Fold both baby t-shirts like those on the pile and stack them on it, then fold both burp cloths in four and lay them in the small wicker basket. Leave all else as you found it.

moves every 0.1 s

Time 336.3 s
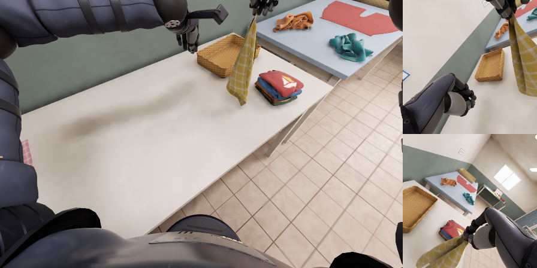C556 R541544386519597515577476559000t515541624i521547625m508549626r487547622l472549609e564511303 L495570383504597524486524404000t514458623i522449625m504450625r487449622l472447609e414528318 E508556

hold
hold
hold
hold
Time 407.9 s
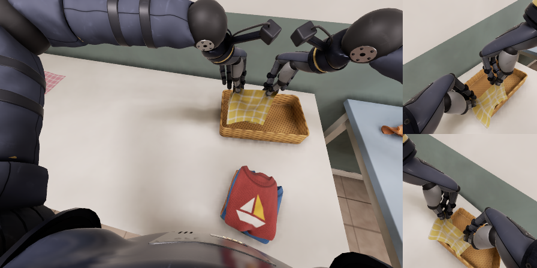C556 R550577340474596496491501600000t515539625i522549625m507551626r488547622l472549609e630544271 L529578343523597489461499408000t515460625i522448626m504449626r487453622l472451609e426528323 E508556

R516510480496500499500 L516510480496500502500
R517511481496500499500 L516511482496500501500
R517513483495500500500 L517512483496500501500
R517517483494500500500 L518516483496500502500
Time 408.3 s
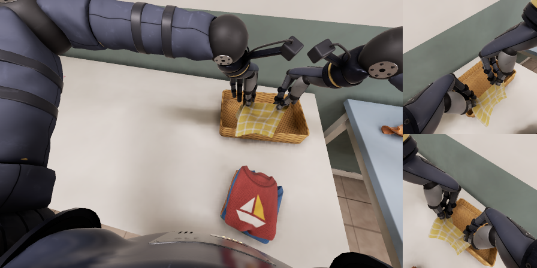C556 R558583332475596490491508599000t515539625i522549625m507551626r488547622l472549609e634546262 L537583335521596483461492408000t515460625i522448626m504449626r487453622l472451609e435529325 E508556

R518521484494500499500 L518521484495500503500
R518525485493500499500 L518525485494500503500
R517527488493500499500 L517527488493500502500e521512504
R512525493494500499500 L513526492494500502500e517512503
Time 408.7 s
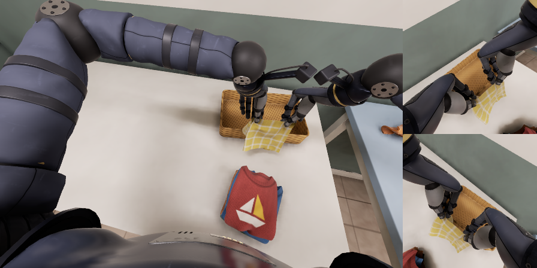C556 R565594325476595480492518598000t515539625i522549625m507551626r488547622l472549609e637549254 L544594329517595474462482409000t515460625i522448626m504449626r487453622l472451609e445534327 E508556

R508521498495500499500 L508521497496500502500t502479492m501505497e513511502
R505517506496500500500 L504517506497500502500t502481493e508509501
R503514514497500500500 L503514514497500501500
R503512521497500499500e495500517 L503512521497500501500
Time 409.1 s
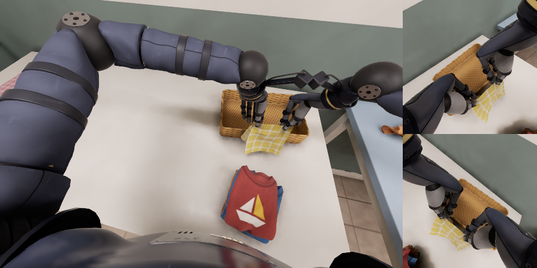C556 R568602329476594475492524597000t515539625i522549625m507551626r488547622l472549609e636551256 L547601332515594469462476411000t515460625i523448626m504449626r487453622l472451609e449539328 E508556

R503511525498500499500 L503511525498500501500
R503510525499500500500 L503510525499500500500
R503510522 L503510523t502479492
R503508520 L503509520t501481493
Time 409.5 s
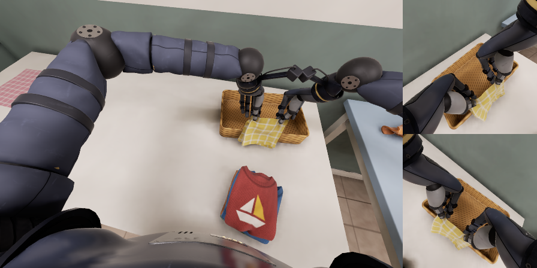C556 R569606339476593473492526596000t515539625i522549625m507551626r488547622l472549609e633553264 L548606343514593467462474411000t515460625i523448626m504449626r487453622l472451609e451544328 E508556

R503508517 L502508517
R502508516501500500500 L502508516
R502508515 L502508515502500499500
R502507514502500500500 L502507514
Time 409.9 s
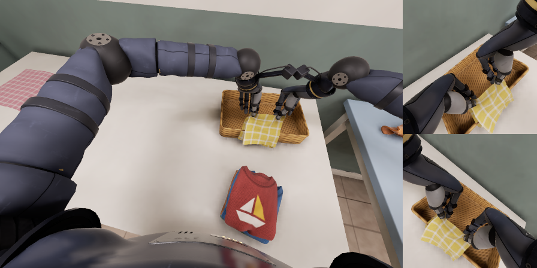C556 R570610346476593474491525596000t515539625i522549625m507551626r488547622l472549609e631554269 L549610350515594468462476411000t515460625i523448626m504449626r487453622l472451609e453547328 E508556

R502506512 L502506513502500499500
R502505511502500500500 L502505511
R502505511503500500500 L501505510502500500500
R502504509 L501504509e502500499
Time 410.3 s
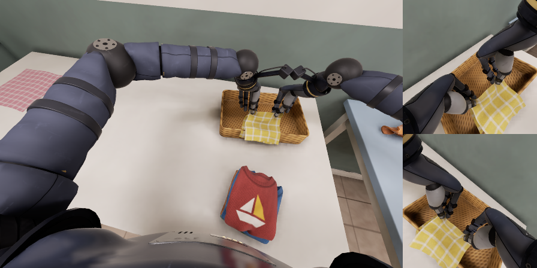C556 R571613352476594477491522597000t515539625i522549625m507551626r488547622l472549609e629556271 L550613355515594470462478410000t515460625i523448626m504449626r487453622l472451609e455549328 E508556

R501503507502500500500 L501503507502500499500e502499500
L500501504
R500500501
hold
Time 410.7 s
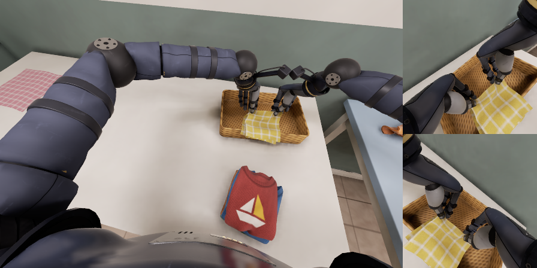C556 R571613353476595478491520597000t515539625i522549625m507551627r488547622l472549609e629556272 L550613356516595472461480410000t515460625i523448626m504449626r487453622l472451609e455549328 E508556

L500500500
hold
hold
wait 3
R500500500 L500500501
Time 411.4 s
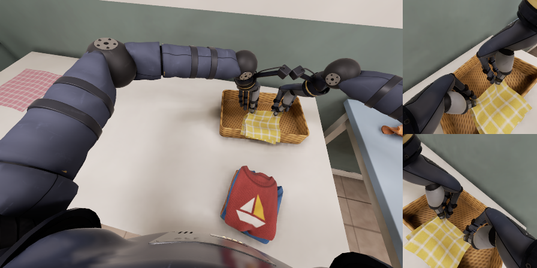C556 R571613353476595478491520597000t515539625i522549625m507551626r488547622l472549609e629556272 L550613356516595472462480410000t515460625i523448626m504449626r487453622l472451609e455549328 E508556

R500502502 L500502503
R501504505 L501503505
R501505507501500500500 L501505507
R501506509 L501507508501500500500
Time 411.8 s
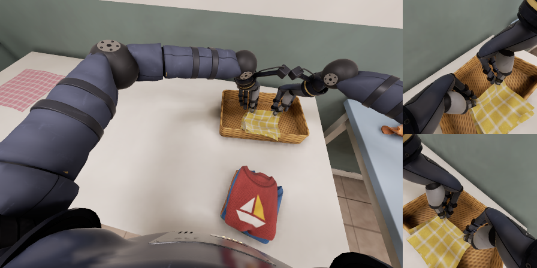C556 R572615355476595478491520598000t515539625i522549625m507551627r488547622l472549609e628557273 L551614359516595472461480410000t515460625i523448626m504449626r487453622l472451609e456551328 E508556

R502507510501500500500 L501508509502500499500
R502509511502500500500 L501508512
R502510512502500500500 L501510513502500499500
R502511513502500500500 L502511513502499499500
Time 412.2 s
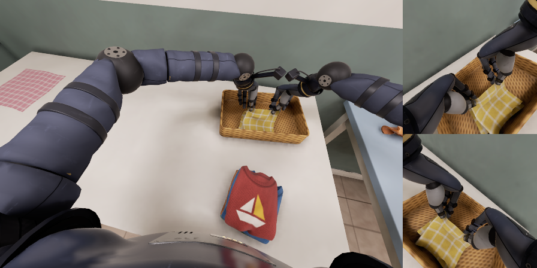C556 R573619360476595480491518598000t515539625i522549625m507551627r488547622l472549609e626559276 L551618364517595474461482410000t515460625i523448626m504449626r487453622l472451609e458554328 E508556

R502512514503500500500 L502512513502500499500
R502512514503500500500 L502512513503500499500
R503513513503501500500e495503506 L501513513503500499500
R502513512504500500500 L502513513503500499500
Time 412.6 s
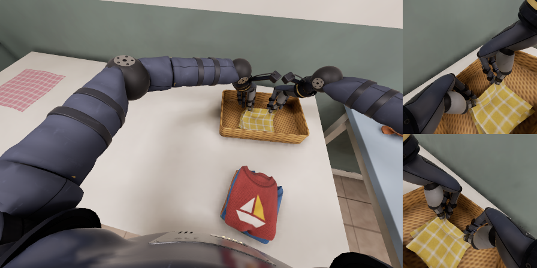C556 R574624366476596484492514599000t515539625i522549625m507551627r488547622l472549609e624562279 L552624370518596477461486409000t515460625i523448626m504449626r487453622l472451609e461558327 E508556

R502511511504500500500 L502513511503500499500
R502511510503500500500 L501511510503499498500
R501510509503500500500 L501509509503500498500
R501508507 L500508507503500499500
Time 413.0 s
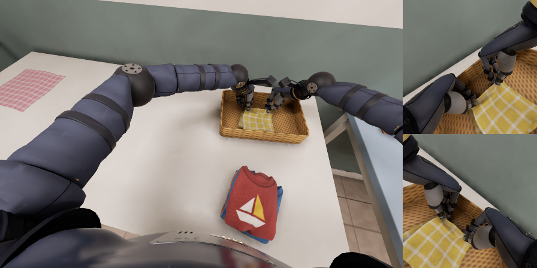C556 R574629371475596489491509599000t515539625i522549625m507551627r488547622l472549609e621564281 L553629375520596481461491408000t515460625i523448626m504449626r487453622l472451609e463562326 E508556

R501506505502500500500 L501506505
R501504503502500501500 L501504504501500500500
R501503502 L500502502
hold
